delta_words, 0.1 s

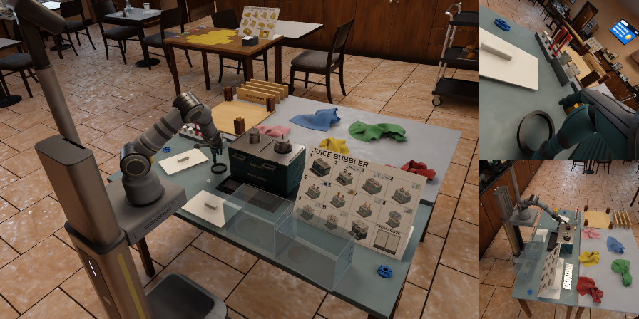R -173 939 1430, 0 100 -1, 13 1 99, 81, tips 13 -10 103, 18 88 105, 3 89 105. Base. Camera 1005, -4 55 83, 100 7 0

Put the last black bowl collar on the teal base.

R right 2 down 18 away 1 tipaway 0t500500500i500502499m500500500 B500500500
